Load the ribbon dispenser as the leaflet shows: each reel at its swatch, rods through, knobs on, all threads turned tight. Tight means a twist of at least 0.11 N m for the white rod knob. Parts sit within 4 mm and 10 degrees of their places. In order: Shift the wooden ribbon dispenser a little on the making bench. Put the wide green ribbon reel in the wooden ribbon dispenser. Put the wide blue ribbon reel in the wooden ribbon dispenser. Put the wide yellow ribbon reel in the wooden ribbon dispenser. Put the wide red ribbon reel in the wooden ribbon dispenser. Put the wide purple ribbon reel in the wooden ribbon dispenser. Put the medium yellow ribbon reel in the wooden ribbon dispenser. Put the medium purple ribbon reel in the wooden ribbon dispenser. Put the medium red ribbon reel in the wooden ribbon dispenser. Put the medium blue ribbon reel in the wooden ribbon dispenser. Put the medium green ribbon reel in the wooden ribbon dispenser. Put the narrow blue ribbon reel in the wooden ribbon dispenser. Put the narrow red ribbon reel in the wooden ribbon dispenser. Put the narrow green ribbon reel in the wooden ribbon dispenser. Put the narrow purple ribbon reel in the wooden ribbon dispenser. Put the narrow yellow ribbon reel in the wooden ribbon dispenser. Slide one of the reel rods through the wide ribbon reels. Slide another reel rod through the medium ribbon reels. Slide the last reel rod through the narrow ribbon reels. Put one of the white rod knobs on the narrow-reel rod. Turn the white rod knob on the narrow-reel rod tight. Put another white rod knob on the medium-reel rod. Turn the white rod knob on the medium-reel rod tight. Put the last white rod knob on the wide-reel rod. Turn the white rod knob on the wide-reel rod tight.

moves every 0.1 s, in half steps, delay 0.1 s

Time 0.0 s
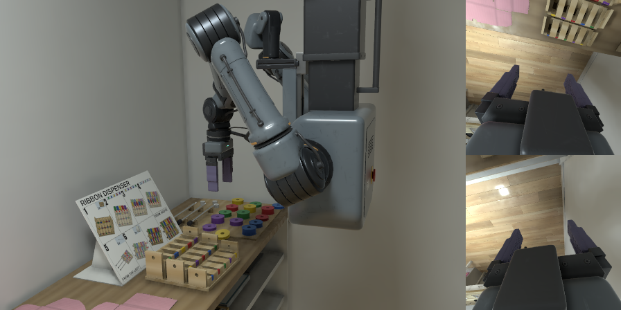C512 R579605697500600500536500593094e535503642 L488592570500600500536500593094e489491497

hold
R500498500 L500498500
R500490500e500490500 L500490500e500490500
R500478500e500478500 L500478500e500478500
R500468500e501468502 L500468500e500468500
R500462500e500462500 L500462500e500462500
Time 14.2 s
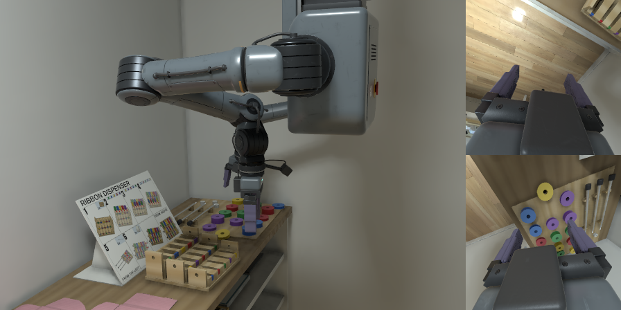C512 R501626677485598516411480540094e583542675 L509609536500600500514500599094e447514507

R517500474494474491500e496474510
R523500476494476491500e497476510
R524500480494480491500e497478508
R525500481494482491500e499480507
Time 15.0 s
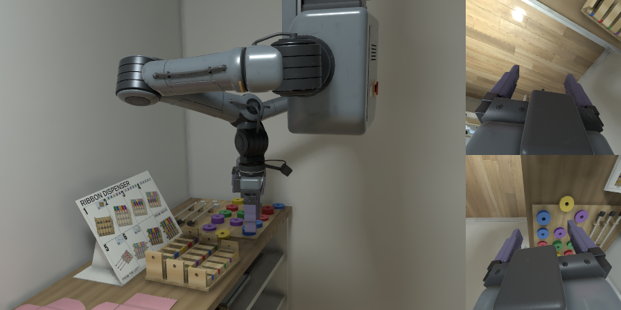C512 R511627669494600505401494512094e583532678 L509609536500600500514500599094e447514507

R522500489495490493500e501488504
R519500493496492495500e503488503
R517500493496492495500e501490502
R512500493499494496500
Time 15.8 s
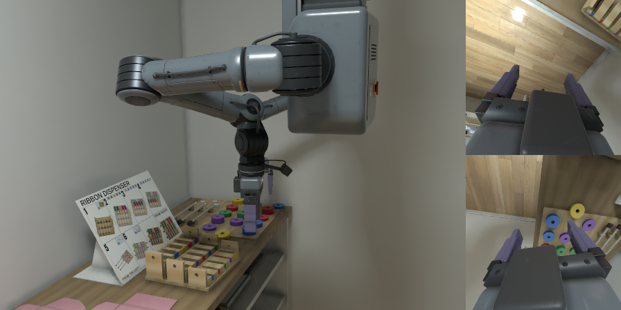C512 R518627666500600500400500503094e584529679 L509609536500600500514500599094e447514507

R502500499
hold
hold
B501499500
B504493501
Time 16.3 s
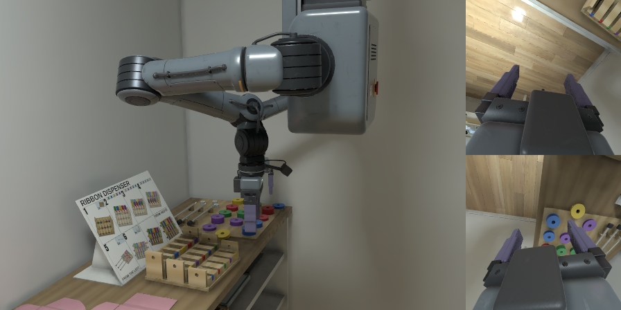C512 R518627666500600500400500503094e584529679 L509609536500600500514500599094e447514507

B510483503
B516472505
B522462507
B527455508
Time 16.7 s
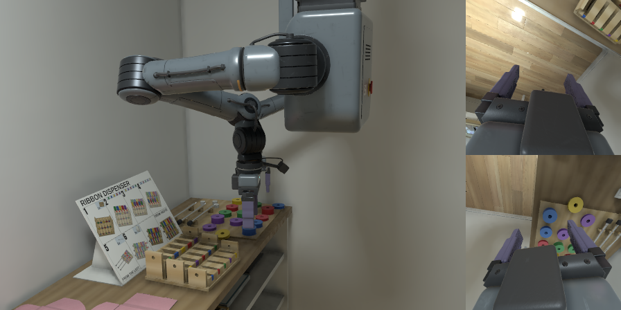C512 R514627678500600500400500501094e580529692 L507609548500600500513500599094e446514518

B530450508
B531447509
B532446510
B531447509
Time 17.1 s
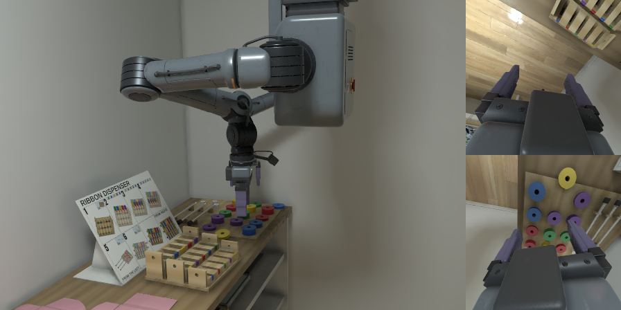C512 R506627703500600500400500499094e571529719 L502609573500600500510500599094e442514541

B529450508
B526456507
B522464507
B516473505
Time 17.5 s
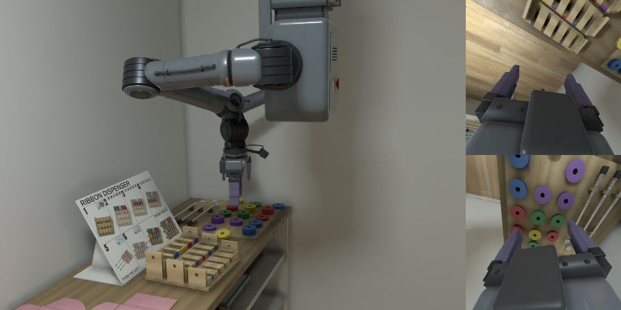C512 R498626725500600500400500496094e563529742 L497609594500600500508500600094e438514561

B510483503
hold
hold
hold
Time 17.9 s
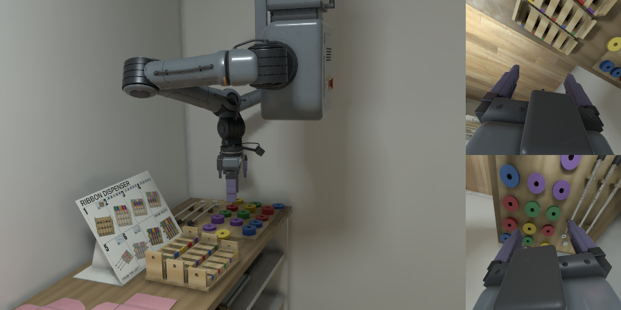C512 R496627729500600500400500496094e561529747 L496609599500600500507500600094e437514566

hold
hold
hold
L497502499500492500484e500484504
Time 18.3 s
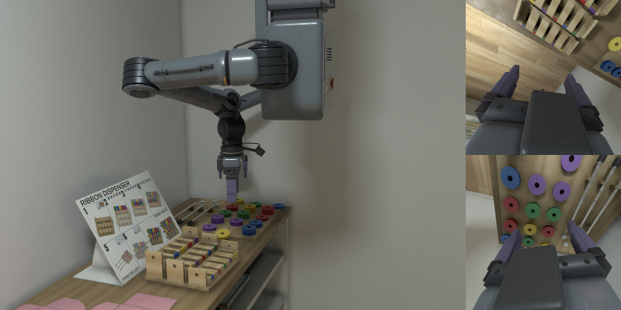C512 R496627729500600500400500496094e561529747 L496609598500600500507500600094e437514565

L494504500500484500500e498476505
L489506500499474498500
L488508498499466498500e494498481
Re500498500 L488510496501462497500e495502476
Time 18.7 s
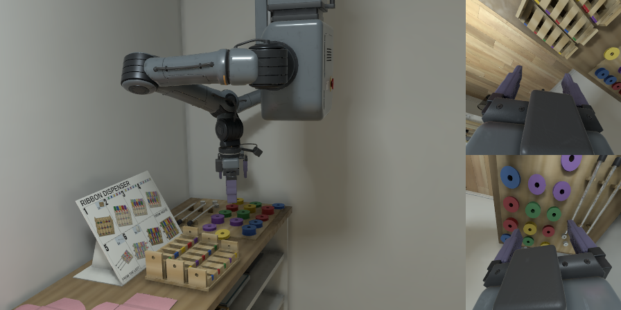C512 R496626729500600500400500496094e561529747 L495610598501600499489501599078e437511564

L486510497501462497500e494508470
L488510496499462496500e495512472
L487506499499464498500e495504476
L487510499499464498500
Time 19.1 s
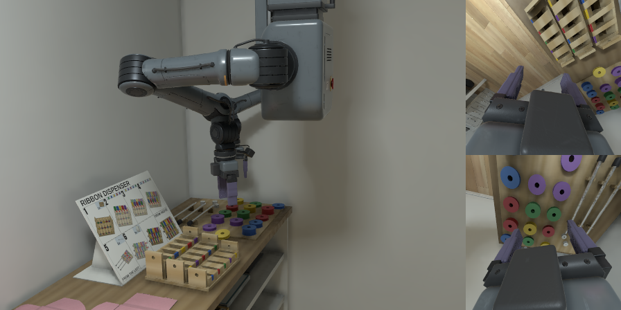C512 R496626729500600500400500496094e561529747 L492613598503600500461501592078e436513558

L487510499499462498500
L487510499501462497500e501518470
L488508498501462497500e498522462
L488510496499464498500e497520467
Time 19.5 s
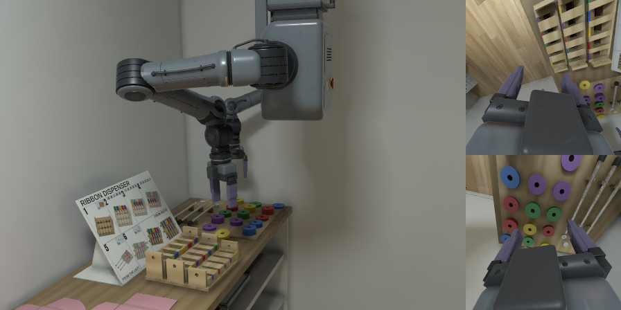C512 R496627729500600500400500496094e561529747 L489615597505600501436502577078e435516552

L487510499499464498500e499510475
L487510499499462498500e499508477
L486508497499462498500
L487508499501464497500
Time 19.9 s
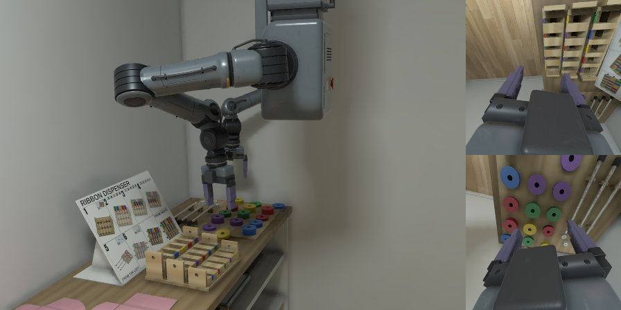C512 R496627729500600500400500496094e561529747 L486617597506600502417504555078e435519546

L487510499501464497500
L487510499499462498500
L488510498499462498500
L488508498499464498500
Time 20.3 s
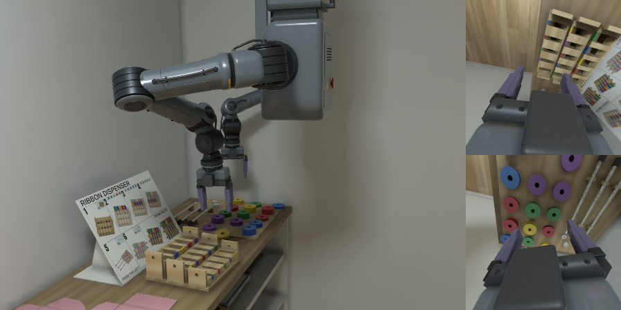C512 R496627729500600500400500496094e561529747 L483619597507600504405505530078e436521541

L486508497499464498500
L487510499499462498500
L488510498501462497500
L487510499501462497500
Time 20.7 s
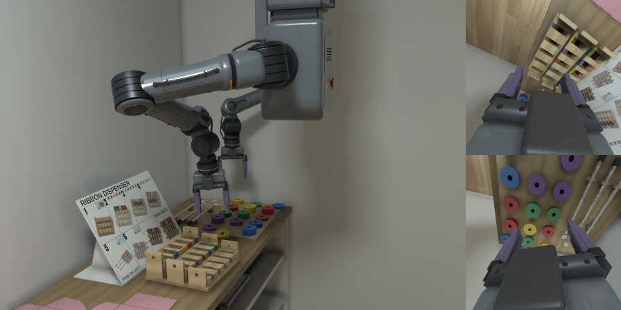C512 R496627729500600500400500496094e561529747 L480621596507600506400507502078e437523536

L486510497499462498500
L487510499499464498500
L487508499499464498500
L487508499499462498500e502504484
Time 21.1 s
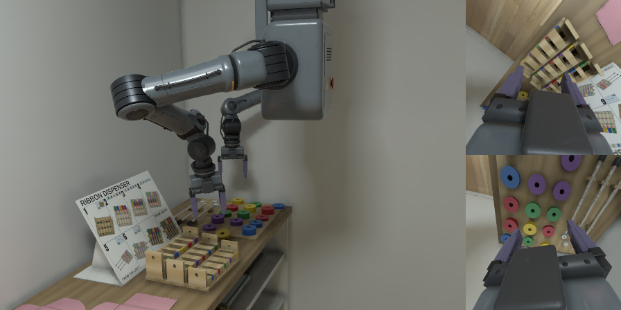C512 R496627729500600500400500496094e561529747 L477623596507599507404509473078e438525532

L487510499499462498500e503504486
L486514501500464500500e503508492
L485518506500464500500
L483522511497464499500
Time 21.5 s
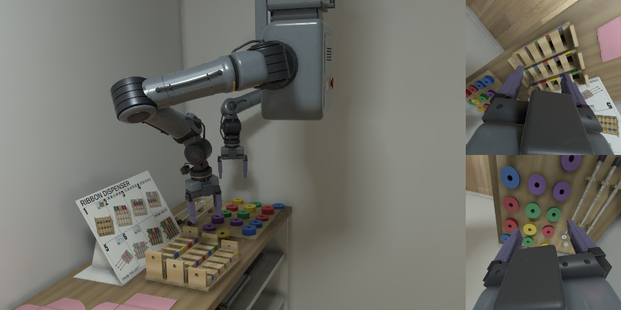C512 R496627729500600500400500496094e561529747 L474626596506599509416510447078e439527530

L479526517496464500500
L478532522494464502500
L475536525494462502500
L475540529494462502500
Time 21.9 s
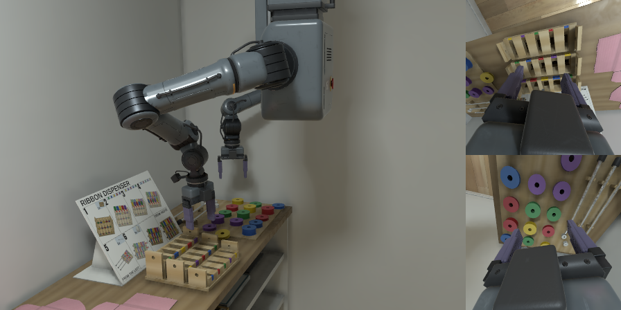C512 R496627729500600500400500496094e561529747 L469633601503600506434507425078e439532536

L474544532493464503500
L476546531493468503500
L479546528493472503500
L485548517494480502500
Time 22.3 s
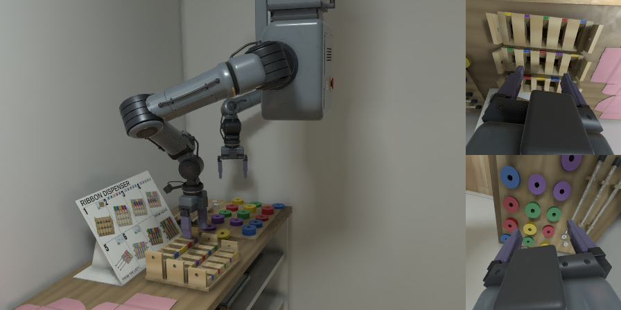C512 R496627729500600500400500496094e561529747 L464643607501600501455501411078e441539546

L493546509498490501500
L496538501
L498528501
L500514500501500502500
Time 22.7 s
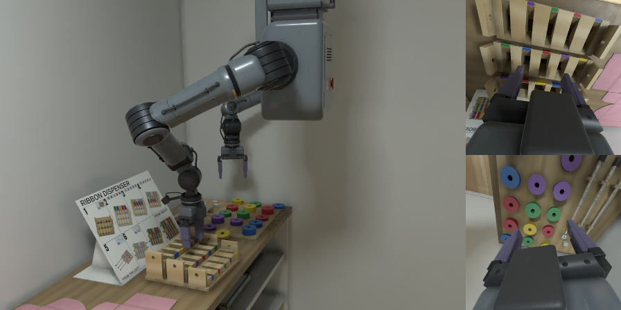C512 R496627729500600500400500496094e561529747 L463652609500600500459500409078e443544548

L501504502
hold
hold
L499500498
hold
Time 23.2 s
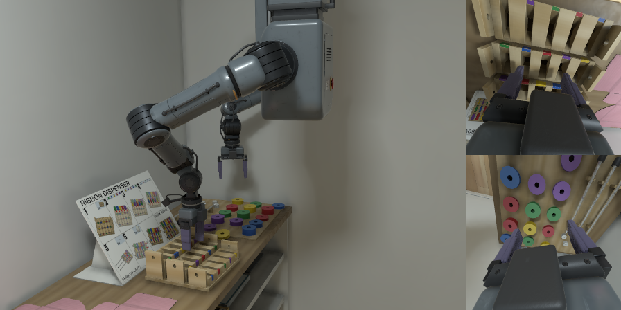C512 R496627729500600500400500496094e561529747 L463652609500600500459500409078e443545548

hold
hold
L498516501
L497530499
L499538498499500498500
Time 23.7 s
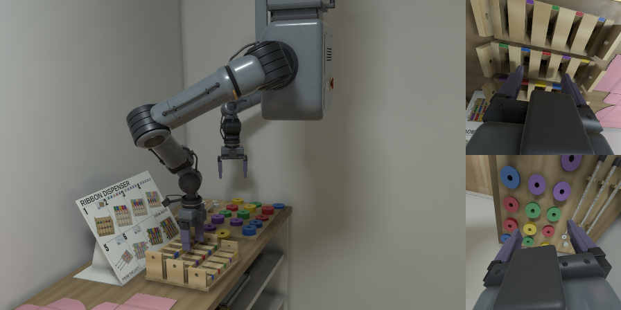C512 R496627729500600500400500496094e561529747 L462655609500600500459500409078e444546549

L500538500e508514510
L500534500e506512510
L500526500
L502514499
